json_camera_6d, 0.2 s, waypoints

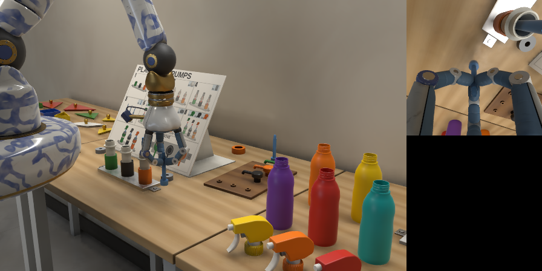R -96 70 1062, 1 96 28, 72 -20 66, 5, tips 0 -10 131, 8 5 131, -10 5 131. Base. Camera 435, -1 -96 -27
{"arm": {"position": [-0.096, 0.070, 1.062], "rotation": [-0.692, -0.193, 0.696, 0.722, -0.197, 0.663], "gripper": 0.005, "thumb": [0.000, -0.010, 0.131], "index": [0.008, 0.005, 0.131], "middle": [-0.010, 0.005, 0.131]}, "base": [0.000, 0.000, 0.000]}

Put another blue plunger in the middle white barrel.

{"arm": {"position": [-0.110, 0.017, 1.059], "rotation": [-0.695, -0.189, 0.694, 0.719, -0.194, 0.667], "gripper": 0.000, "thumb": [0.000, 0.003, 0.121], "index": [-0.009, -0.005, 0.115], "middle": [0.008, -0.004, 0.115]}, "base": [0.000, 0.000, 0.000]}
